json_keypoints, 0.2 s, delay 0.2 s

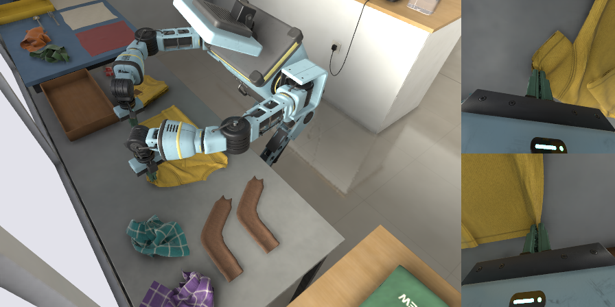R 599 -184 20, 0 -2 -100, 100 7 0, 4. L 666 126 34, 0 0 -100, -100 -6 0, 2. Base. Camera 828 838 954, -39 -52 -76, -80 59 0
{"right": {"points": [598.3, -182.0, 140.4, 587.0, -184.7, 20.4, 610.6, -183.1, 20.5]}, "left": {"points": [666.2, 126.5, 154.2, 654.8, 125.8, 34.2, 676.6, 127.1, 34.1]}, "base": [0.0, 0.0, 0.000]}

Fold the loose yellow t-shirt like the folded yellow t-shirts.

{"right": {"points": [588.2, -181.8, 149.6, 583.9, -184.3, 29.3, 603.8, -183.0, 30.2]}, "left": {"points": [646.0, 125.4, 186.7, 640.4, 125.4, 66.4, 660.4, 126.6, 67.2]}, "base": [-0.1, 0.1, 0.000]}
